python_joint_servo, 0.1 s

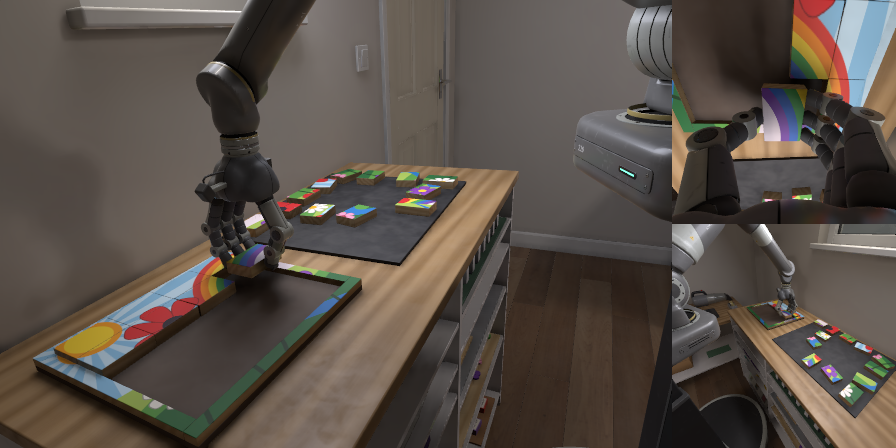R joints -6 49 -19 90 8 49 -8, 668 -84 63, 3 -1 -100, 89 -45 4, 48, tips 0 -38 175, 30 34 178, 0 34 178, -30 34 178. Torso joints 843. Base. Camera 448 625 385, 10 -93 -36, -99 -7 -8
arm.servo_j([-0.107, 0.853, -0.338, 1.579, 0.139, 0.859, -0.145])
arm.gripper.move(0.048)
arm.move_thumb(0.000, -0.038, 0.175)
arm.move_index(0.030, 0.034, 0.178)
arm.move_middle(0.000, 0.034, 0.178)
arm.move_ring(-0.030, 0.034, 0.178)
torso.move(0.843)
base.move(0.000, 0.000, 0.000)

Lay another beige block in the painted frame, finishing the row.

arm.servo_j([-0.102, 0.870, -0.331, 1.577, 0.149, 0.839, -0.143])
arm.gripper.move(0.034)
arm.move_thumb(0.000, -0.013, 0.168)
arm.move_index(0.030, 0.021, 0.175)
arm.move_middle(0.000, 0.020, 0.175)
arm.move_ring(-0.030, 0.022, 0.175)
